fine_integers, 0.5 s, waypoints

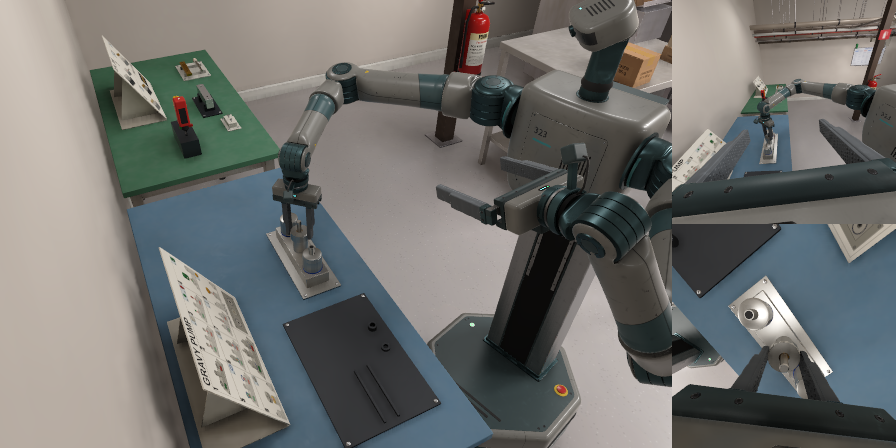R 553 -491 107, 0 0 -100, 51 -86 0, 55. L 547 36 577, -24 -92 -31, -97 22 9, 128. Base. Camera 1185 405 1076, -50 -57 -65, -75 66 -1
55273,-49084,10665,30305,8270,50,5477,54716,3615,57670,12806,-15028,8241,12800,0,0,0

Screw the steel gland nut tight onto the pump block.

55268,-48999,10642,31438,-286,-1,4462,54699,3658,57665,12795,-15028,8258,12800,2,1,-1
